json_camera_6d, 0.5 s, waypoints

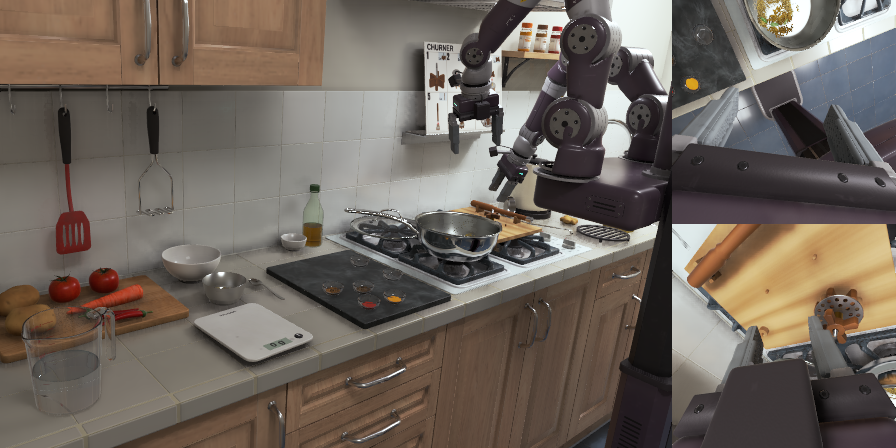R 526 -102 1966, -33 78 53, 21 61 -76, 53. L 334 -194 1445, 12 83 54, 97 -21 10, 94. Base. Camera 603, 6 -96 -29
{"right": {"position": [0.526, -0.102, 1.966], "rotation": [0.918, 0.140, 0.370, 0.213, 0.611, -0.762], "gripper": 0.053}, "left": {"position": [0.334, -0.194, 1.445], "rotation": [-0.200, -0.513, 0.835, 0.972, -0.211, 0.103], "gripper": 0.094}, "base": [0.000, 0.000, 0.000]}

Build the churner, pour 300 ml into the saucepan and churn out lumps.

{"right": {"position": [0.549, -0.107, 2.013], "rotation": [0.370, -0.371, 0.852, 0.892, 0.398, -0.214], "gripper": 0.050}, "left": {"position": [0.334, -0.194, 1.445], "rotation": [-0.199, -0.512, 0.835, 0.972, -0.210, 0.103], "gripper": 0.094}, "base": [0.000, 0.000, 0.000]}
